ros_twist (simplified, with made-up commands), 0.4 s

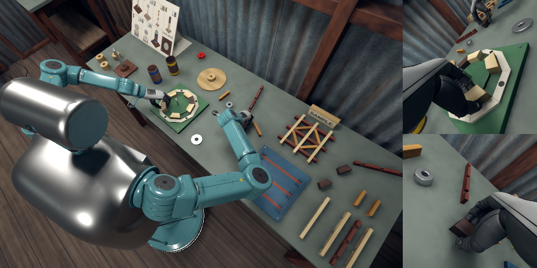R 540 -272 23, 0 0 -100, 92 -39 0, 41, tips 16 19 125, 22 74 125, 4 75 126. L 461 141 48, 7 -12 -99, -64 75 -14, 23, tips 15 -26 124, 20 -63 126, 4 -64 125. Base. Camera 36 -443 967, 35 31 -88, 48 -87 -12

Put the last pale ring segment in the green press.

right_twist: {linear: {x: 0.000, y: 0.000, z: -0.001}, angular: {x: 0.00, y: 0.00, z: 0.00}}
right_gripper: {position: 0.041}
right_thumb: {thumb_x: 0.000, thumb_y: 0.000, thumb_z: 0.000}
right_index: {index_x: 0.000, index_y: 0.000, index_z: 0.000}
right_middle: {middle_x: 0.000, middle_y: 0.000, middle_z: 0.000}
left_twist: {linear: {x: 0.004, y: -0.006, z: -0.017}, angular: {x: 0.23, y: 0.20, z: 0.00}}
left_gripper: {position: 0.008}
left_thumb: {thumb_x: 0.000, thumb_y: 0.000, thumb_z: 0.000}
left_index: {index_x: 0.000, index_y: 0.000, index_z: 0.000}
left_middle: {middle_x: 0.000, middle_y: 0.000, middle_z: 0.000}
cmd_vel: {linear: {x: 0.000, y: 0.000}, angular: {z: 0.000}}
